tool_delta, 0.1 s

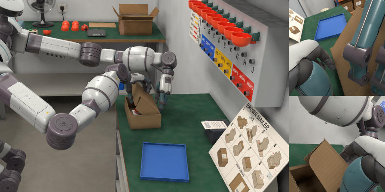R 6 826 1840, 22 95 22, 68 -31 67, 89, tips 23 4 155, 30 114 155, 6 112 154. L 112 881 1833, -25 97 -5, -19 0 98, 56, tips 20 -7 154, 22 -112 155, 8 -54 90. Base. Camera 952, 2 41 91, 100 -4 0

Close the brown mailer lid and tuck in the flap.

R499494503498500499499t499499499i500497500m500503500 L500500500500500500506t503505500i500498500m500500503
